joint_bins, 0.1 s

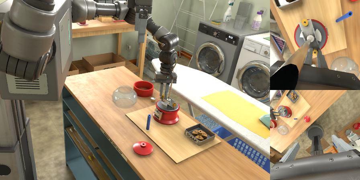R joints 161 9 -124 113 -40 56 -161, 379 -77 579, 0 0 -100, 0 -100 0, 110. L joints 88 33 -120 75 -55 11 44, 585 310 131, -1 -13 -99, -100 1 0, 16. Torso joints 868. Base. Camera 283 -896 828, 11 87 -49, 99 -7 8

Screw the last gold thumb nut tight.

128 128 128 128 128 128 128 255 128 127 127 127 128 130 120 28 128 128 128 128
